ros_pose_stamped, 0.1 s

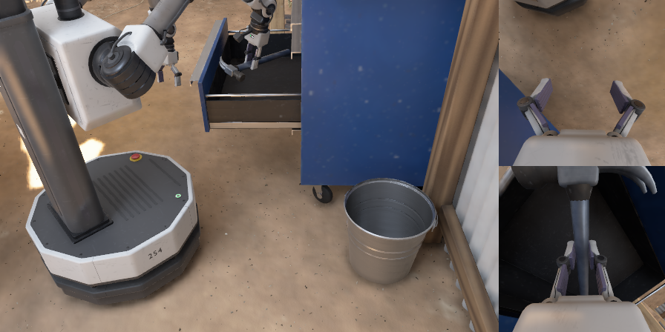R 619 -36 552, -15 21 -97, -8 97 23, 21. L 436 279 424, -19 -14 -97, -18 98 -11, 96. Camera -304 -1215 1237, 47 64 -61, 77 -64 -7
right_pose: {position: {x: 0.6185, y: -0.0359, z: 0.5521}, orientation: {x: 0.049, y: -0.990, z: -0.112, w: 0.070}}
right_gripper: {position: 0.0211}
left_pose: {position: {x: 0.4356, y: 0.2793, z: 0.4239}, orientation: {x: 0.086, y: -0.989, z: 0.062, w: 0.103}}
left_gripper: {position: 0.0960}

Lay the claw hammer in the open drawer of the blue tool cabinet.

right_pose: {position: {x: 0.6536, y: -0.0227, z: 0.5061}, orientation: {x: 0.107, y: -0.990, z: -0.096, w: 0.013}}
right_gripper: {position: 0.0000}
left_pose: {position: {x: 0.4355, y: 0.2791, z: 0.4240}, orientation: {x: 0.086, y: -0.989, z: 0.062, w: 0.103}}
